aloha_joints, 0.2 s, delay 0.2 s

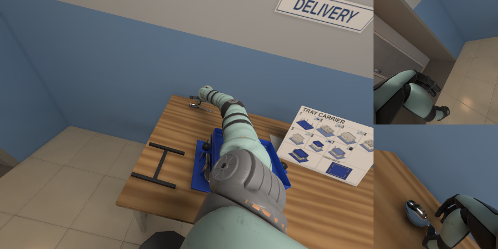R joints 41 84 -49 39 86 -41 54, 455 -814 23, 6 -11 -99, 45 -89 12, 14, tips 14 21 91, 15 58 92, 6 37 62. L joints 35 131 -32 118 118 -40 36, 457 431 222, 0 0 -100, -100 -4 0, 32, tips 12 -17 105, 18 -62 105, 4 -62 106. Torso joints 172. Base. Head -56 35. Camera 157 -74 514, 32 -68 -66, -81 -56 18
[0.611, 2.293, -0.561, 2.063, 2.062, -0.693, 0.626, 0.39, 0.012, -0.017, 0.105, 0.018, -0.062, 0.105, 0.004, -0.062, 0.106, 0.713, 1.461, -0.863, 0.675, 1.502, -0.711, 0.951, 0.17, 0.014, 0.021, 0.091, 0.015, 0.058, 0.092, 0.006, 0.037, 0.062, 0.172, 0.000, 0.000, 0.000, -0.977, 0.611]

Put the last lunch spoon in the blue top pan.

[0.611, 2.293, -0.562, 2.063, 2.061, -0.692, 0.626, 0.40, 0.012, -0.017, 0.105, 0.018, -0.062, 0.105, 0.004, -0.062, 0.106, 0.714, 1.428, -0.864, 0.639, 1.488, -0.688, 0.936, 0.17, 0.014, 0.021, 0.091, 0.014, 0.058, 0.091, 0.006, 0.037, 0.062, 0.172, 0.000, 0.000, 0.001, -0.977, 0.611]
